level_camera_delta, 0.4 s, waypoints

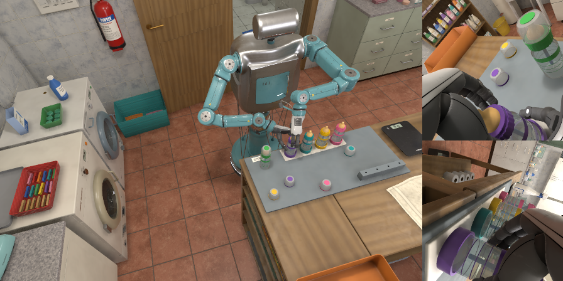R 320 1127 873, 36 47 -81, 91 2 42, 45, tips 15 16 124, 21 76 126, 5 76 125. L 320 1070 869, -1 100 0, 9 0 100, 55, tips 15 -12 124, 21 -82 125, 4 -82 125. Base. Camera 2063, -7 76 64, 100 9 0

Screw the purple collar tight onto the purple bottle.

R499500500500500500486t501522496i499486497m499493499 L501500498499408499489t500495500i500506500m500505500 B500500500
